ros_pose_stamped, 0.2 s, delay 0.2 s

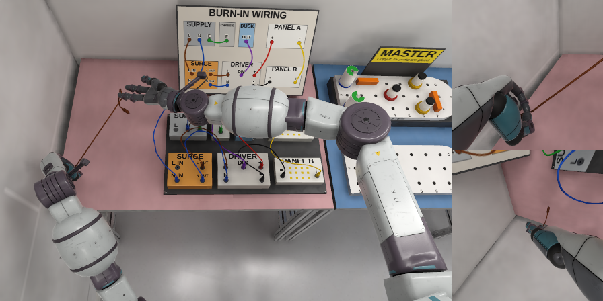R 893 252 349, 59 69 42, 28 32 -91, 35, tips 72 128 91, 37 177 120, 5 190 125. L 742 504 79, 17 -22 -96, -79 -62 0, 0, tips 27 -48 134, 30 -67 137, 9 -56 78. Base. Camera 216 198 1201, 38 -18 -91, -28 -96 7
right_pose: {position: {x: 0.8931, y: 0.2515, z: 0.3492}, orientation: {x: -0.505, y: 0.186, z: -0.294, w: 0.790}}
right_gripper: {position: 0.0350}
right_thumb: {thumb_x: 0.0719, thumb_y: 0.1281, thumb_z: 0.0915}
right_index: {index_x: 0.0375, index_y: 0.1773, index_z: 0.1198}
right_middle: {middle_x: 0.0055, middle_y: 0.1897, middle_z: 0.1250}
left_pose: {position: {x: 0.7423, y: 0.5039, z: 0.0791}, orientation: {x: 0.890, y: -0.434, z: 0.125, w: 0.061}}
left_gripper: {position: 0.0000}
left_thumb: {thumb_x: 0.0270, thumb_y: -0.0485, thumb_z: 0.1339}
left_index: {index_x: 0.0295, index_y: -0.0669, index_z: 0.1366}
left_middle: {middle_x: 0.0091, middle_y: -0.0556, middle_z: 0.0782}
base: {forward: 0.0000, left: 0.0000, turn_left: 0.000}

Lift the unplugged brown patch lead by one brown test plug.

right_pose: {position: {x: 0.9017, y: 0.2419, z: 0.3548}, orientation: {x: -0.518, y: 0.158, z: -0.327, w: 0.774}}
right_gripper: {position: 0.0202}
right_thumb: {thumb_x: 0.0720, thumb_y: 0.1281, thumb_z: 0.0915}
right_index: {index_x: 0.0379, index_y: 0.1778, index_z: 0.1193}
right_middle: {middle_x: 0.0300, middle_y: 0.1796, middle_z: 0.1333}
left_pose: {position: {x: 0.7360, y: 0.5119, z: 0.0720}, orientation: {x: 0.891, y: -0.432, z: 0.122, w: 0.061}}
left_gripper: {position: 0.0005}
left_thumb: {thumb_x: 0.0265, thumb_y: -0.0645, thumb_z: 0.1253}
left_index: {index_x: 0.0303, index_y: -0.0515, index_z: 0.1270}
left_middle: {middle_x: 0.0091, middle_y: -0.0556, middle_z: 0.0781}
base: {forward: 0.0001, left: -0.0001, turn_left: 0.000}
